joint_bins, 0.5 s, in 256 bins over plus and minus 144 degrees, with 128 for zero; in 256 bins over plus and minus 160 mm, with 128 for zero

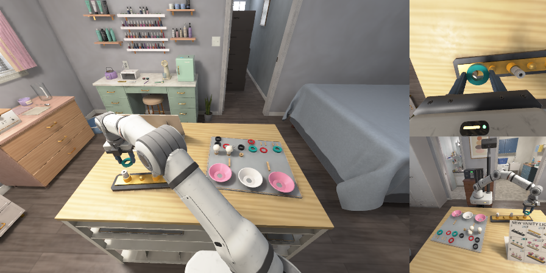R joints -52 52 56 0 73 46, 495 547 957, 0 -1 -100, 9 -100 1, 53. Torso joints 471. Base. Camera 9 153 1514, 78 2 -63, 3 -100 0

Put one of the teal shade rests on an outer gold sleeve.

127 129 126 128 129 129 108 128 128 128 128
